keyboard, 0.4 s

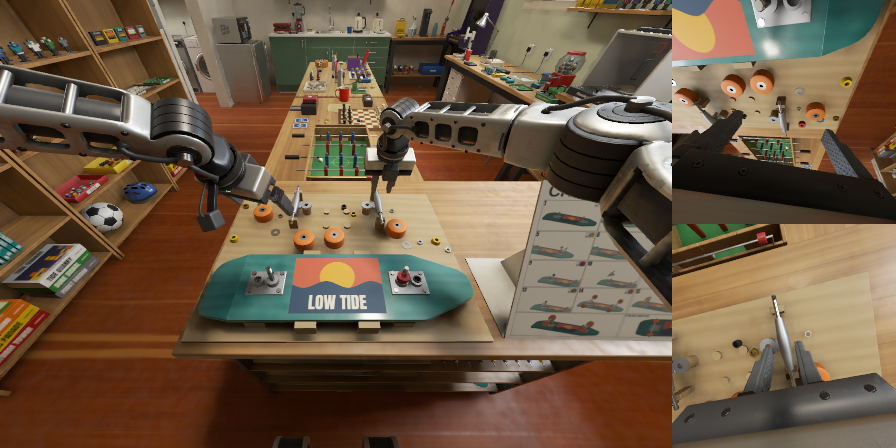R 125 365 505, 0 97 25, 100 0 0, 30. L -152 298 357, 14 88 45, -95 0 31, 110. Base. Head 0 45. Camera 468, 0 71 71, 100 0 0

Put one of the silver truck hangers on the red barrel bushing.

R> f2 w2
